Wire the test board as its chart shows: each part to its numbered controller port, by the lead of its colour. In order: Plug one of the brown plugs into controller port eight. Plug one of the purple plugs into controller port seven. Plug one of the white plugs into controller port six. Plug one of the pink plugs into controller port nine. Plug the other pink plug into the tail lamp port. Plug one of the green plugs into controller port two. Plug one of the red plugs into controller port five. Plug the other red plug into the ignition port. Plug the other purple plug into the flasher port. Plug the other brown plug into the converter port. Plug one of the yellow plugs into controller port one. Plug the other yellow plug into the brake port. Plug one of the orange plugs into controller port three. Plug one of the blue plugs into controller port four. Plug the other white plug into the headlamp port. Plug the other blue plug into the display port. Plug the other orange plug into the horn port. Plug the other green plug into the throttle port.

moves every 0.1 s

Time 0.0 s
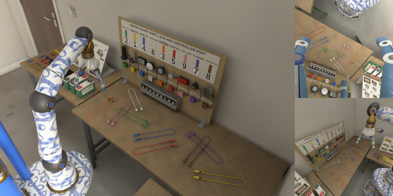C542 R429678482500600500426500567142t500418647i571541647m429541647e394653419

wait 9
Rt500501500i499499500m501499500
Rt500503500i494497501m506497501
Rt500521506i478488506m522488506
Rt500532507i478488505m522488505
Rt500532506i478487504m522487504
Rt500536500i485491501m515491501
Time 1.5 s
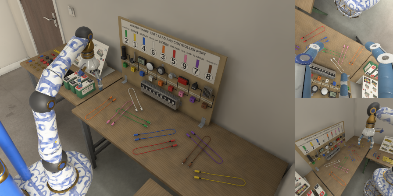C542 R429678482500600500426500567095t500447654i549529652m451529652e394653419

Rt500538493i489493499m511493499
Rt500538488i492495498m508495498
Rt500536482i494496498m506496498
Rt500532477i494496497m506496497
Rt500528474i494497497m506497497
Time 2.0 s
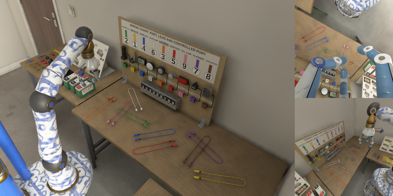C542 R429678482500600500426500567041t500504635i535520650m465520650e394653419

Rt500522476i494497497m506497497
Rt500516481
Rt500508485
Rt500503489 B503500500
Rt500500495 B509500500
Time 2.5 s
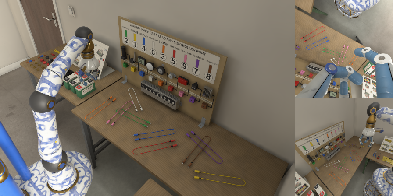C542 R429678482500600500426500567049t500528605i530517647m470517647e395653419

Rt500499496 B516501500
Rt500499496 B522501500
B527501500
B533501500
B537502500
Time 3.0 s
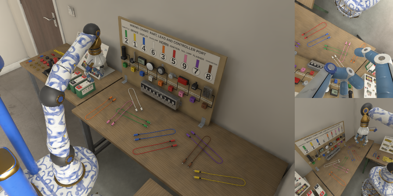C542 R437678491500600500426500567048t500527599i530517647m470517647e403653428

B541502500
Rt500500501 B544502500
B547502500
Rt500501502 B548502500
Rt500501502 B548502500
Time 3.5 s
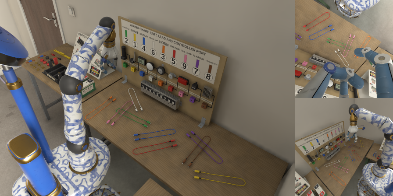C542 R452678510500600500426500567048t500528600i530517647m470517647e417653447

Rt500501502 B548502500
B546502500
B543502500
B540501500
B536501500
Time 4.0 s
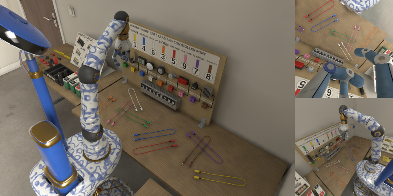C542 R465678526500600500426500567049t500529602i530517647m470517647e432653465

B531501500
B525501500
B519501500
B512501500
B506500500
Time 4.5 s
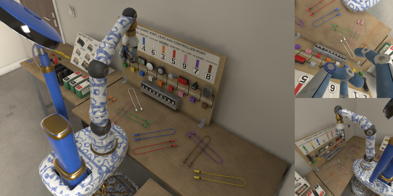C542 R475678537500600500426500567049t500529602i530517647m470517647e440653474

hold
hold
hold
R507509493499502499500t500494508i507504498m493504498
R516519485499505499500t500468525i502501491m498501491
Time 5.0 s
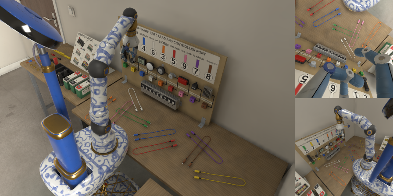C542 R476680537500600499426501568049t500528604i530518647m470518647e440653473

R526529476499509498500t500453529i497498486m503498486
R533537471497512497500i494496488m506496488
R536541468496514497500i492495493m508495493
R537542467496516496500i491495498m509495498
R537542467495518496500i490495499m510495499
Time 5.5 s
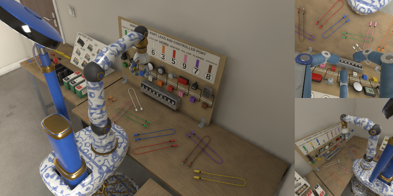C542 R492699521503600494443507582033t500481633i523513633m477513633e436652466

R536542467495518496500t500503498i498499498m502499498
R536542468494519496500t500501500i499499500m501499500
R536542467494520496500t500499499i498499499m502499499
R536543468493520497500t500503498i491494496m509495496
R536543468493520498500t500509494i485491490m516491490
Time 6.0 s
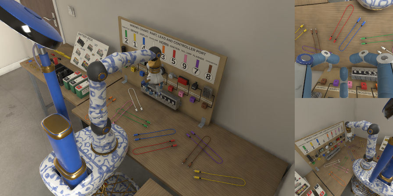C542 R510721503504598482475518595022t500482631i517510631m483510631e441653469

R536543469493521498500t500499501i500500501m500500501
R536543468493521498500
R536543468493521498500
R536543469493521499500m496502503
R536543470493520500500i501501501
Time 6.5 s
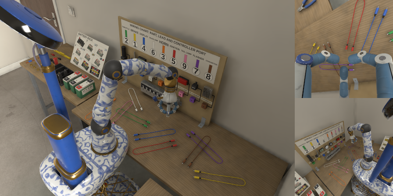C542 R528744486495595470512530595022t500481632i516509632m484509632e459658478

R536544470493520500500
R536544469493519500500
R536544470494518501500
R536545470494518501500
R536546470495517501500
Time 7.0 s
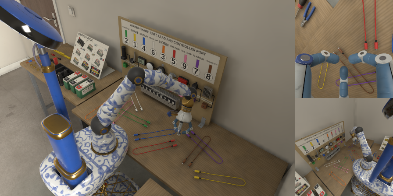C542 R544765471481591464539541583022t500481632i517510632m483510633e486674485

R536546470495515501500
R535546472496514501500
R530542476497511501500
R523535481498508500500
R515526488
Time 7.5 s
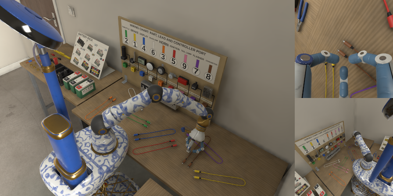C542 R560787456468587463556548567022t500481632i517510632m483510633e508699482

R509518494500501499500
R504509498
hold
hold
R500500500
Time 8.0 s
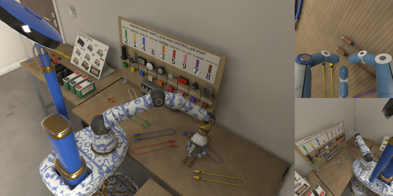C542 R564794454468588464558548566022t500481632i517510632m483510633e510704481

Rt500505504
Rt500512505
Rt500518497
Rt500524485
Rt500523484
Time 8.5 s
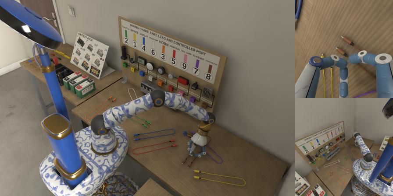C542 R564794454468588464558548566010t500499631i517510632m483510633e510703481

Rt500521481
Rt500518481
Rt500515482
hold
hold
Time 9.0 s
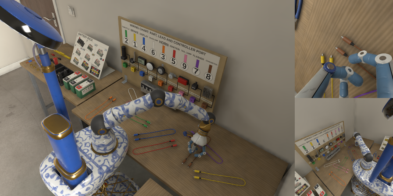C542 R564794454468588464558548566028t500528603i517510632m483510633e510703481

R491508500
R482517500499499500500
R478521500499498500500t500500501
R480520500t500500501
R488517499
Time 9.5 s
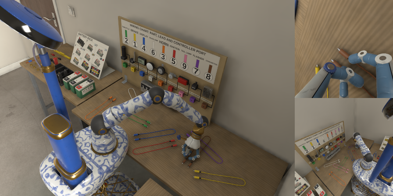C542 R555803454469587462556549566029t500529603i517510632m483510633e508701483

R495514500
R499510500
R500506500t500500499
R500503500t500500498
R500502500
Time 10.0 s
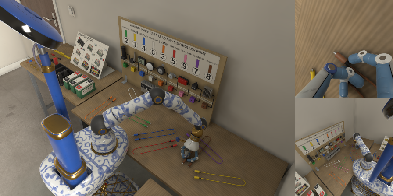C542 R555807454469587463556549567029t500529601i517510632m483509633e509703483

hold
Rt500500501
hold
hold
Rt500500501i494496502m507497502
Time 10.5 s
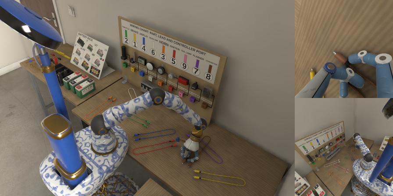C542 R555807454469587463557549567029t500529602i516510632m483509633e509703483

Ri492495502m509496502
Ri490494498m511494498
Rt500500499i488493495m512493494
Ri487493493m513493492
Ri486494492m514494491
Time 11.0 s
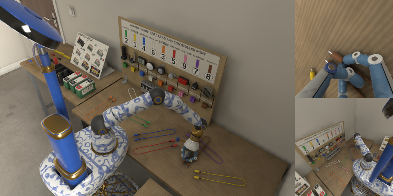C542 R555807454469587463556549567015t500529602i509501634m491501633e509703483

Ri487497492m514497491
hold
Rt500500501
hold
hold
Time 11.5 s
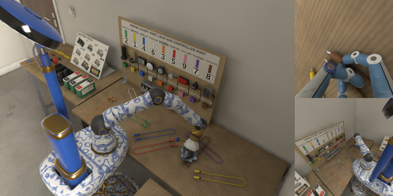C542 R555807454469587463556549567015t500529602i509501633m491500633e509703483

hold
hold
hold
R495490495
R488481488500502500500
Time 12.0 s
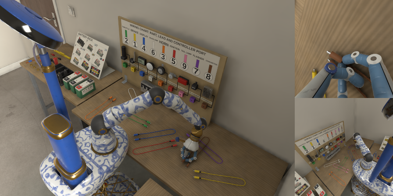C542 R553804453469587463557549566015t500529602i509501633m491500633e508702483

R476476478500505499500
R466477469501507500500
R459481464501509500500
R456486462500511500500
R454491463500512500500
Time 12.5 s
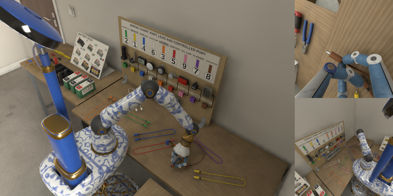C542 R534795436465588468567547557015t500529602i509501633m492500633e500685476

R453492465501514500500
R452491476501521500500
R453489491501529499500
R461488512501535498500
R471488529501538498500
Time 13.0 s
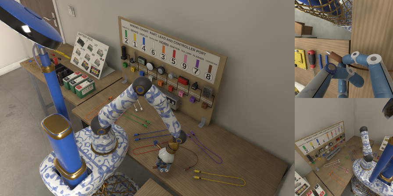C542 R510790433458590489588544521014t500529602i508501633m492500633e490674469

R482488544501538498500
R489488552501538498500
R494489558501537498500
R497490560500537497500
R499490561500536497500
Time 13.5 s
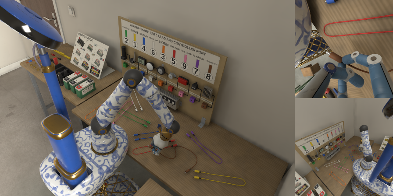C542 R506784462464592515584539461014t500529602i508500633m492500633e480666473

R500491562500536498500
R502493562500537498500
R503495562499537498500
R503497561499537498500
R504499561499538498500
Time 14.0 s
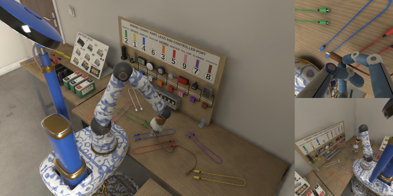C542 R509782494483594530543534416014t500529602i508500633m492500633e468661479

R506501561499538498500
R507503560498538498500
R508506559498538499500
R509509559498538499500
R512511559498537499500e491513541
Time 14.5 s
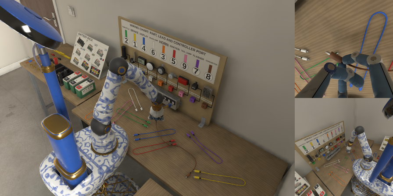C542 R514785524505596528480529406014t500529602i508500633m492500633e461661491

R514512558498534499500e490518548
R517513557499530499500e491524551
R519514555499525500500e493529550
R520514547500518500500e497530542
R518512538500512499500e500527532
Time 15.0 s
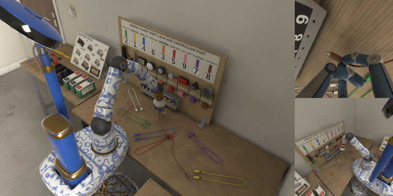C542 R524793550515597520441525423014t500529602i508500633m492500633e458675516

R514509526e503520520
R510506517501502499500
R506503508
R502501503
hold
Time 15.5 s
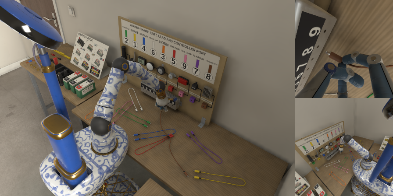C542 R528795556516597520438526426014t500529602i508500633m492500633e459681521

hold
hold
hold
hold
hold
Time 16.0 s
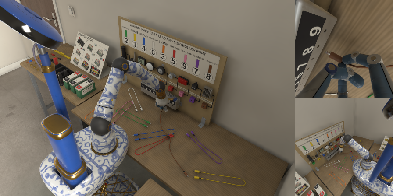C542 R528795556516597520438526426014t500529602i508500633m492500633e459681521

R502499503499501500500
R504499506499502500500
R505499508499502500500
R506499508499502501500
R505499507
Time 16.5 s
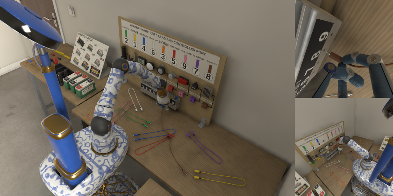C542 R530795559516597518436524427014t500529602i508500633m492500633e459683524

R505500505
R504500504
R503500503
R503499503
hold
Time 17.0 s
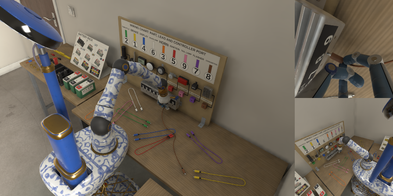C542 R531795560516597518436524427015t500529602i508503634m492503634e460685525

hold
hold
R500499500501500499500
R498499497
R495499494
R494500492
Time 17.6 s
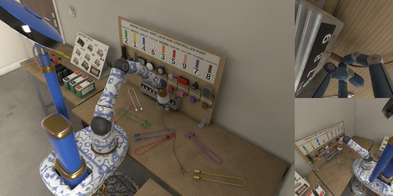C542 R530795559516597519436525427014t500529602i508501633m492501633e459683524

R496500495
R498500498
hold
hold
R502500502
R504501505500500499500
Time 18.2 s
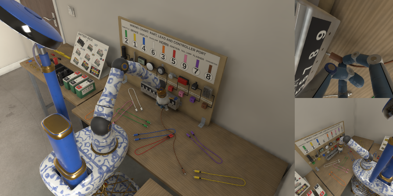C542 R529795558516597519436525427014t500529602i508501633m492501633e459683524

R505501506
R505501505
R504500504
R503499503
R502499502
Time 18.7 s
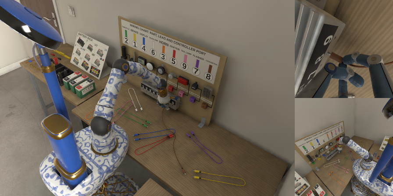C542 R531795560517597518436525427014t500529603i508502634m492502634e460685525

hold
hold
R502499501
R502498501501500500500
R502495502502500499500
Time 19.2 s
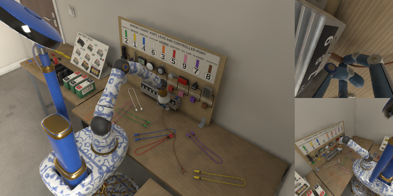C542 R531795560517597519436525427015t500529602i508502634m492502634e460685525

R502492503504500497500
R503493505505500495500
R506496507506500495500
R507498509507500495500
R508498509506500494500
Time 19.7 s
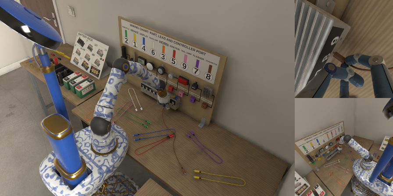C542 R533793562523593527438536430018t500529603i509507635m491507635e461681521

R507498507504500496500t500500499
Rt500499498
hold
Ri487490490m513490489
R503499503t500489515i496495497m503495497
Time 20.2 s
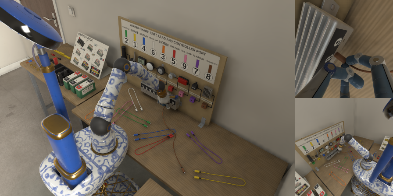C542 R533793563526592530439540431018t500527601i509508636m491508635e462680520

R500497499t500462531i501497496m499497496
R495494494t500459529i506500496m493500496
R487489485501497499500t500464519i509502495m491502496
R485486478500493500500t500471512i507504498m493504499
R495491463500485500500t500487503i503503501m497503501
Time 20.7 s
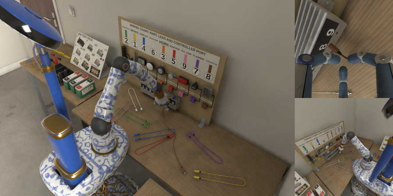C542 R529789557526591532443541429019t500484633i516508631m484508631e461673512

R511494454501478500500t500496500
R528497449501472500500t500501499m501501501
R535500449501469500500t500502499
R539501448502467500500e543515477
R540501448503466501500
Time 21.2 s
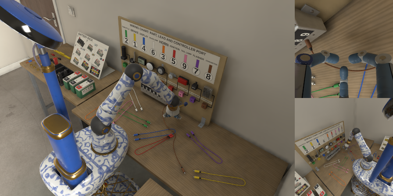C542 R543787529506590544490545411023t500480632i517510633m484510632e479672494

R540501449503467501500
R540503449503468501500
R540506448502470501500
R538509450502473501500
R532512457502479501500
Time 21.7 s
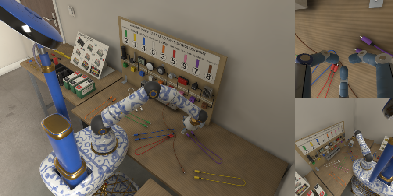C542 R562790502480587544537548421023t500481632i517510633m484510632e503691482

R525515467501485501500
R516516481501492500500
R508515492
R503509498
hold
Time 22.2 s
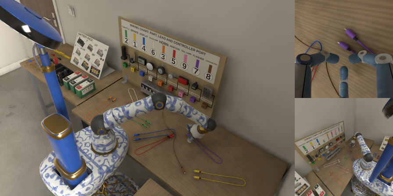C542 R568796495475587543544550425023t500481632i517510633m484510632e511704476

hold
R500499500
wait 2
Rt500511506
Rt500515501
Rt500521492
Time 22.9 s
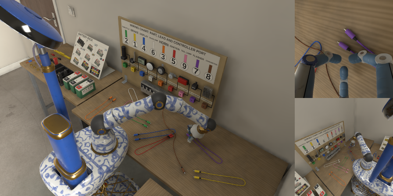C542 R568796495475587543544549425017t500489636i517510633m484510632e511704476

Rt500524484
Rt500522483
Rt500520481
Rt500517480
Rt500512485
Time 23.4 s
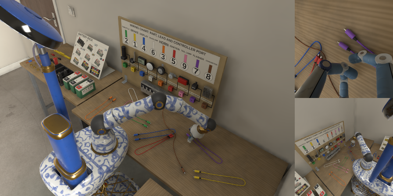C542 R568796495475587543544549425024t500522610i517510633m484510632e511704476

hold
hold
R500511510499503500500
R500521519498505500500
R500521516499504500500
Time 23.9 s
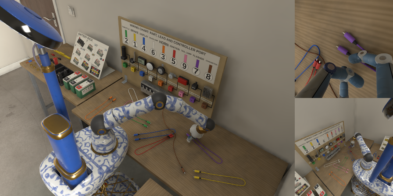C542 R568801498477587543541549423029t500528602i517510633m484510632e512706478

R500515506t500500501
R500509500
R500506500
R500503500t500500499
R500502500t500500498
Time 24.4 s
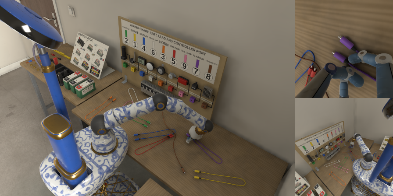C542 R568806500477587543540549422029t500528603i517510633m484510632e513709479

hold
hold
Rt500500501
hold
Ri491495502m508495502
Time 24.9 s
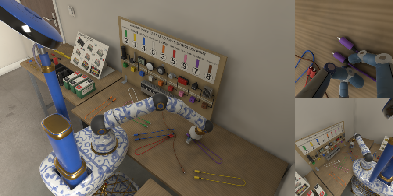C542 R568806500478587543540548422029t500528602i517509632m484510632e513709479

Rt500500501i491495501m509494501
Ri489494498m511494498
Ri488493494m512493494
Rt500500499i487493492m513493492
Rt500500498i486495491m514494491
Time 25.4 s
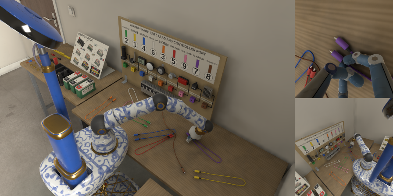C542 R568806500478587543540548422015t500528602i509501633m491502633e513709479

Rm514497491
Ri486499492
Rt500500501m514499491
hold
hold
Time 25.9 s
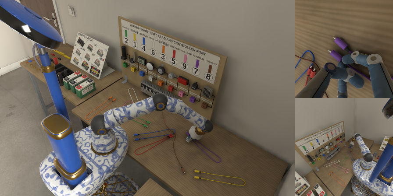C542 R568806500478587543540548422014t500529602i509500634m491500633e513709479

R498489501
R495477504500501500500
R487466511500505499500
R478463519499509498500
R470467527499514498500
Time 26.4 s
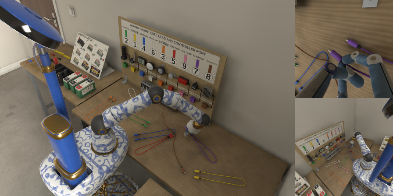C542 R563794505482588544535547419014t500528602i509500634m492500633e505695481

R465474531499517498500
R462480533499519497500
R461485534498520497500
R460489535498521497500
R460492536497522497500
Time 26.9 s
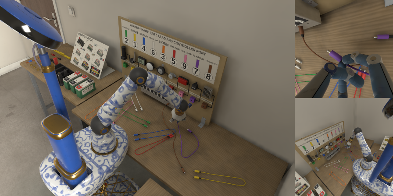C542 R547785521501589545511544411014t500529602i508500634m492500633e483673489

R459493535497523497500
R460494535497523497500
R460495535497523497500
R460496536496522497500
R460499536496521498500
